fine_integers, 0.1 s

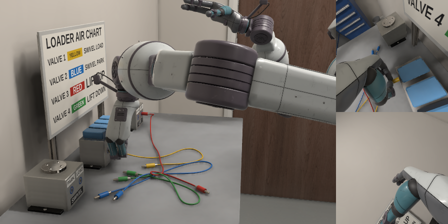R 647 -286 453, 70 70 13, 66 -71 24, 119, tips 21 -14 152, 30 130 154, 6 130 155. L 830 75 41, 7 -42 -91, 8 -90 42, 0, tips 23 -51 131, 27 -71 137, 9 -54 85. Camera 486 1062 488, 19 -94 -30, -98 -20 0
64704,-28610,45263,-16070,-9012,-20272,11900,2128,-1355,15192,2995,12959,15360,573,13027,15451,82958,7451,4065,27027,1256,748,0,2283,-5099,13111,2682,-7066,13697,906,-5438,8536

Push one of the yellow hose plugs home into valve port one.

65260,-28638,44964,-16109,-8994,-20229,11900,2124,-1353,15192,2996,12954,15362,572,13022,15453,84562,7576,4026,27005,1225,843,0,2513,-5452,12959,2889,-6077,13126,900,-5438,8604
